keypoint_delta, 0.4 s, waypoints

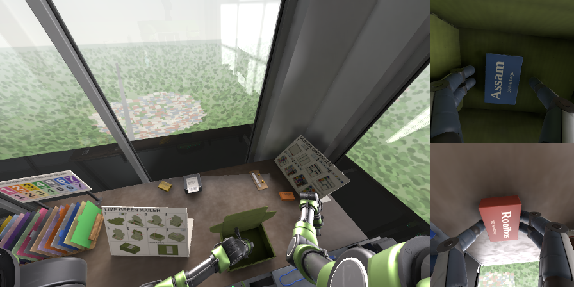R 573 953 291, 28 96 5, -15 -1 99, 50, tips 0 -34 145, 12 33 146, -12 33 147. L 128 949 177, -4 99 15, 97 0 23, 93, tips 0 55 145, 12 -54 147, -12 -54 147. Base. Camera 973, 0 69 73, 100 0 0

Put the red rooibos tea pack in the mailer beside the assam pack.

R483442486500503531479503495t500508499i500491499m500493499 L501408499504500501495500499t500500500i500500500m500500500 B500500500
